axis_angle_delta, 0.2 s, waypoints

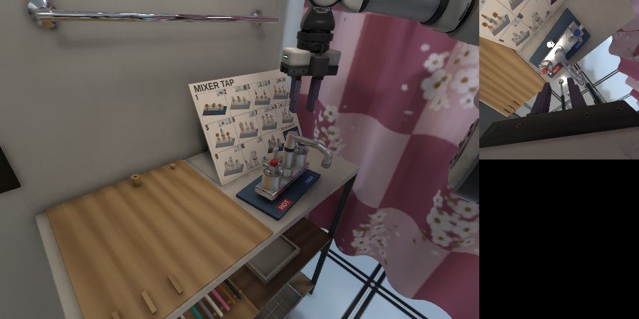R 601 -70 266, -1 0 -100, -30 -95 1, 32. Base. Camera 232 351 451, 70 -49 -53, -54 -84 5

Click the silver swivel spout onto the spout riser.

position: 1.0 -0.6 -1.5; rotation: 0.00 0.00 1.00 6.0; gripper: 4.2
base: -0.1 0.0 0.0
